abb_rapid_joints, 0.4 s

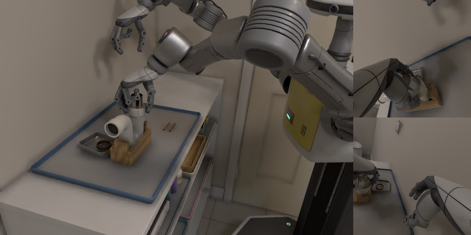R joints 100 63 -64 76 -87 78 -162, 688 -186 281, 0 0 -100, 94 35 1, 53, tips 13 16 134, 26 86 136, 6 86 136, -11 43 72. L joints 121 45 -106 111 77 -58 91, 658 6 146, 0 1 -100, -100 10 0, 50, tips 13 -18 134, 25 -85 135, 6 -83 135, -11 -47 60. Torso joints 572. Camera 604 825 539, -8 -88 -46, -100 7 4
T_ROB_R: MoveAbsJ [99.5,63.1,-63.5,76.4,-86.9,78.1,-162.1], vmax, fine, tool0;
T_ROB_R: g_MoveTo 53.3;
T_ROB_R: Set_thumb [13.0,16.3,133.8];
T_ROB_R: Set_index [25.5,85.7,135.5];
T_ROB_R: Set_middle [6.4,85.9,135.8];
T_ROB_R: Set_ring [-11.0,43.3,71.6];
T_ROB_L: MoveAbsJ [121.2,45.4,-105.8,111.4,77.4,-58.3,91.5], vmax, fine, tool0;
T_ROB_L: g_MoveTo 49.8;
T_ROB_L: Set_thumb [13.2,-17.7,133.7];
T_ROB_L: Set_index [25.3,-84.6,135.4];
T_ROB_L: Set_middle [6.1,-82.9,135.2];
T_ROB_L: Set_ring [-11.1,-46.7,60.4];
Set_torso [572.1];

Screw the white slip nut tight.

T_ROB_R: MoveAbsJ [99.6,63.1,-63.5,76.3,-86.9,78.2,-162.1], vmax, fine, tool0;
T_ROB_R: g_MoveTo 53.5;
T_ROB_R: Set_thumb [13.3,16.4,133.8];
T_ROB_R: Set_index [25.5,85.2,135.5];
T_ROB_R: Set_middle [6.4,85.6,135.7];
T_ROB_R: Set_ring [-11.0,43.3,70.8];
T_ROB_L: MoveAbsJ [112.5,51.5,-96.2,105.0,99.6,-41.1,26.2], vmax, fine, tool0;
T_ROB_L: g_MoveTo 34.9;
T_ROB_L: Set_thumb [14.1,-40.2,129.7];
T_ROB_L: Set_index [23.6,-70.8,133.5];
T_ROB_L: Set_middle [7.0,-73.4,133.9];
T_ROB_L: Set_ring [-11.1,-46.8,60.5];
